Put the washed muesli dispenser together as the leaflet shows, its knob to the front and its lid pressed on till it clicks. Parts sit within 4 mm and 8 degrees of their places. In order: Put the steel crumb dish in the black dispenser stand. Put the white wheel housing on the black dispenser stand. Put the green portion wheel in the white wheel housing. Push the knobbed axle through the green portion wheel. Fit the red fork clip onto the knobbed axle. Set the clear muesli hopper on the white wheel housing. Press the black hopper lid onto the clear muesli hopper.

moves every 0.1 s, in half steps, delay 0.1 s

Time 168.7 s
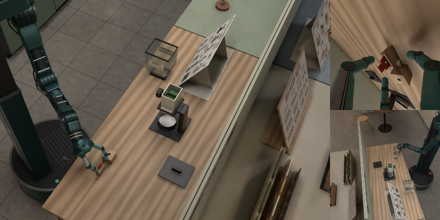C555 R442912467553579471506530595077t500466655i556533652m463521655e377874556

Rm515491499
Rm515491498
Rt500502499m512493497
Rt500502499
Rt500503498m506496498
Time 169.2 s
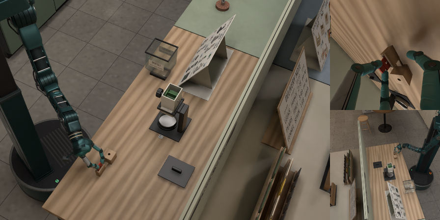C555 R442912467553579471506530595051t500483653i556533652m483510653e377874556

Rt500504498m509495497
Rt500504498m511493496
Rt500505498m513492495
Rm515492493
Rt500507498m515491492
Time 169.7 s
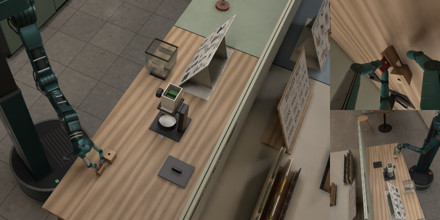C555 R442912467554579471506530595050t500483653i556533652m485509654e377874556

hold
hold
R500486500
R500472500
R500460500
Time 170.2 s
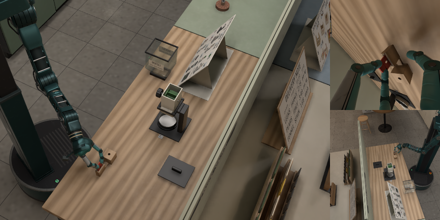C555 R442910467553579471506530595049t500483653i556533652m486508653e377874556

R500454500
R500458500
R500466500
R500482500
hold
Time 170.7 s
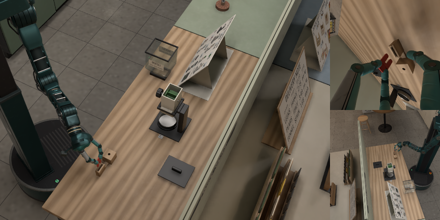C555 R442900467553580471506530595049t500482654i556533652m486508653e378874555

hold
B501500500
B510500500
B525500500
B538500500
R508500509498500502500 B542500501
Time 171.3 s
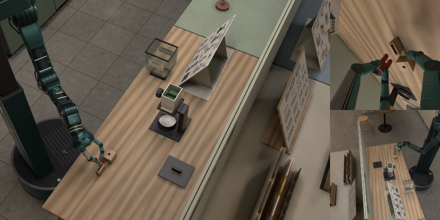C555 R445900469554579472506530595049t500482654i556533652m486508653e382874558

B536500501
B522500501
hold
hold
hold
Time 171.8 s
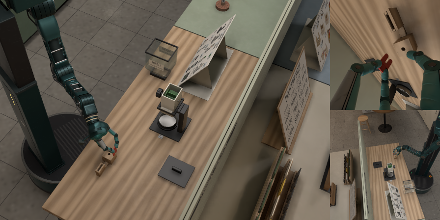C555 R458900481553580471506531595049t500482654i556533652m486508653e393874568

hold
hold
hold
hold
hold
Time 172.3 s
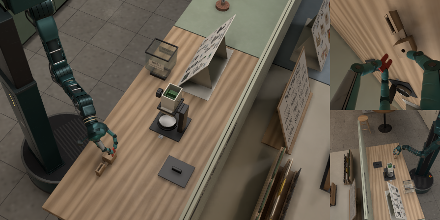C555 R458900480553580471506531595049t500482654i556533652m486508653e393874568

hold
hold
R511490512
R519480523500500498500
R528468535
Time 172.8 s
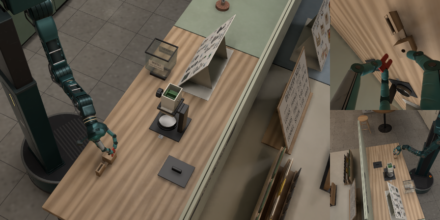C555 R459898482553579471506531595049t500482654i556533652m486508653e393874569

R538456545497500496500
R546446556497498495500
R551442561497498495500
R553442561
R553442561499500496500
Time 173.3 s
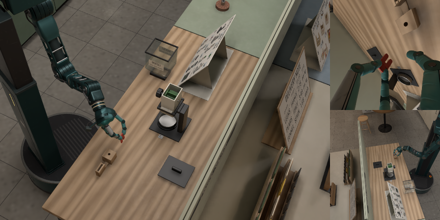C555 R470885496557577469506533594049t500482654i556533652m486508653e398874573

R551442561499498494500
R551442561497498495500
R551442561497500496500
R553442561499500496500
R553442561499498494500
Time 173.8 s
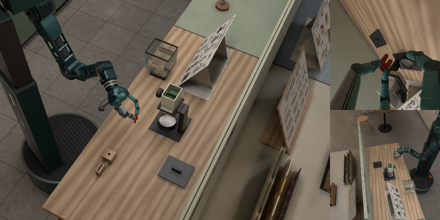C555 R485869513560573468508535593049t500482654i556533652m486508653e408871575

R551442561497498495500
R551442561497498495500
R553444561
R556460564499498496500
R557482568497498495500
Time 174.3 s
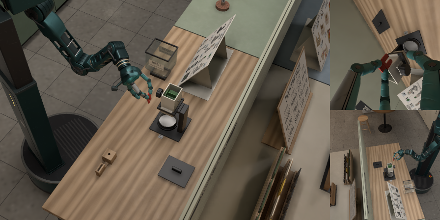C555 R498854528563570467508536593049t500482654i556533652m486508653e419867579

R551514561497500495500
R543540550499500494500
R530542537499498494500
R517530523
R508514511
